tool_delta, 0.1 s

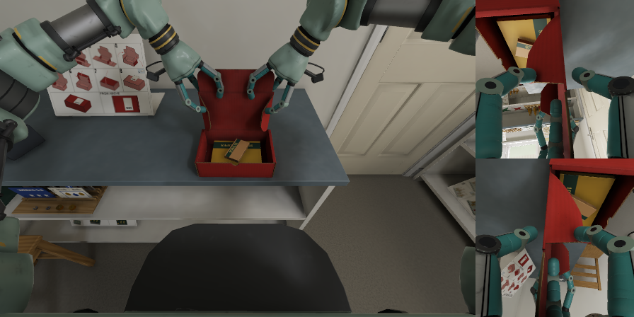R 71 274 457, -44 89 10, -44 -12 -89, 51, tips 0 -33 146, 29 19 147, -30 15 146. L -84 271 458, 44 89 9, -43 12 90, 51, tips 0 33 147, 28 -19 147, -30 -15 147. Base. Head 0 49. Camera 1271, 0 75 66, 100 0 0

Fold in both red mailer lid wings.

R516491492504508502501i497502500m499501500 L517509493495508498499t500500500i498498500m499500501 B500500500
